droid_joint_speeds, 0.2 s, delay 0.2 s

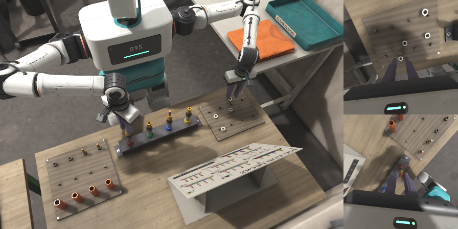R joints 123 36 -106 117 -65 82 135, 369 -123 163, 0 0 -100, -87 -50 0, 24. L joints 81 94 -84 128 89 -87 -151, 308 402 45, 0 0 -100, -8 -100 0, 30. Torso joints 353. Base. Camera 831 -149 991, -47 22 -85, 37 93 3

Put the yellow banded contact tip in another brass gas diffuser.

[0.19, 0.23, 0.13, -0.02, 0.19, 0.29, -0.16, 0.79, 0.00, -0.01, 0.00, 0.01, 0.00, -0.01, 0.01, 0.77, 0.000, 0.000, 0.000, 0.00]
